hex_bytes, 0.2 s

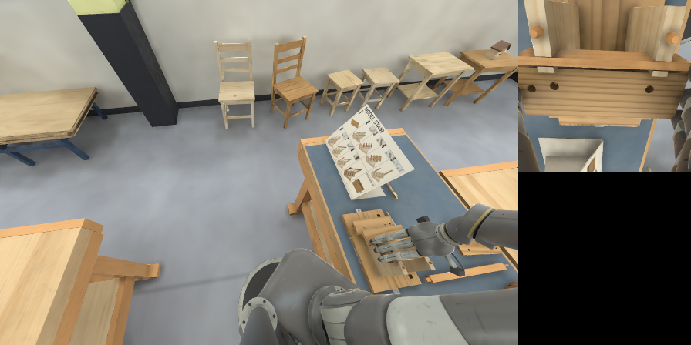R 530 699 125, -2 100 1, -99 -1 -14, 152, tips 0 -101 171, 30 94 176, 0 94 176, -30 94 176. Base. Camera 867, 0 84 54, 100 0 0

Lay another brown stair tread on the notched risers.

7E77FA7ED800800800000800800800800800800800800800800800800800800800
